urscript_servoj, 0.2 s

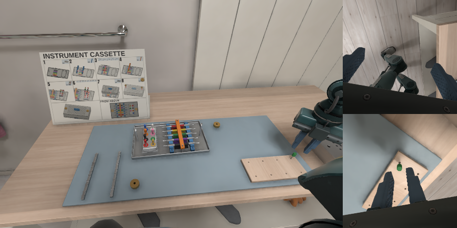R joints 61 111 -77 115 -86 74 63, 259 -524 906, 0 0 -100, -86 -52 0, 22. L joints 114 101 -102 127 -87 102 -101, 287 423 982, 0 1 -100, 79 -62 0, 110. Torso joints 373. Base. Camera 109 -30 1310, 71 -27 -65, -35 -94 0
servoj([1.0726, 1.9430, -1.3356, 1.9999, -1.5030, 1.2829, 1.0953]) # right
rq_move(205) # right
servoj([1.9919, 1.7605, -1.7856, 2.2194, -1.5221, 1.7763, -1.7662]) # left
rq_move(0) # left
set_torso([0.373])
set_base([0.000, 0.000, 0.0000])

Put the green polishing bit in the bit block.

servoj([1.0708, 1.9421, -1.3355, 2.0018, -1.5065, 1.2828, 1.0985]) # right
set_base([0.000, 0.000, 0.0001])
